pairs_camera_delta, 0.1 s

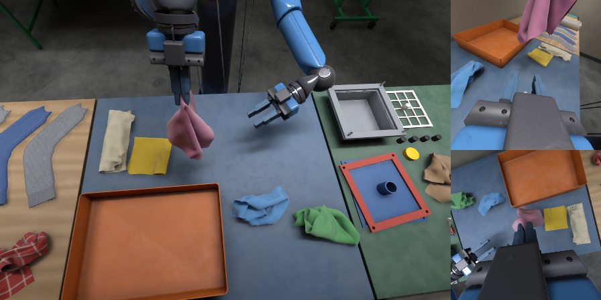R -91 -111 429, -5 77 63, -100 -3 -5, 6. L 89 -95 615, -85 51 11, -46 -83 32, 31. Base. Camera 704, 6 -39 -92

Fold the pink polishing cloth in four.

R: position x=+0 y=+0 z=+0 grip=-6
